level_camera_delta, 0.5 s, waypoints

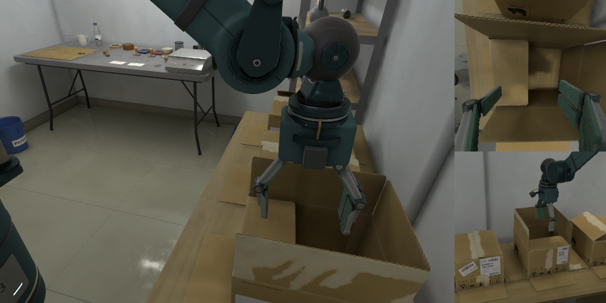R 153 390 399, 5 100 -1, 98 -6 -20, 136. Camera 647, 1 53 85, 100 -2 0

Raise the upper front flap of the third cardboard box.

R447528514508500542528
